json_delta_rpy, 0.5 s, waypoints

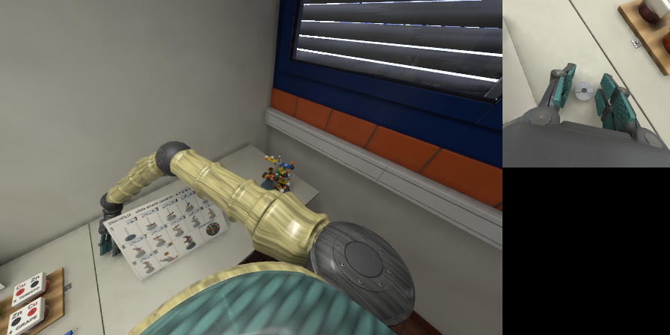R 773 218 32, -44 47 -76, 73 68 0, 46. Base. Head -42 43. Camera 112 -56 841, 54 -49 -68, -67 -74 0

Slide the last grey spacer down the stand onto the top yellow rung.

{"arm": {"position": {"x": -0.3, "y": 0.4, "z": -0.4}, "grip": 0.00}, "base": {"forward": 0.0, "left": 0.1, "turn_left": 0.0}}
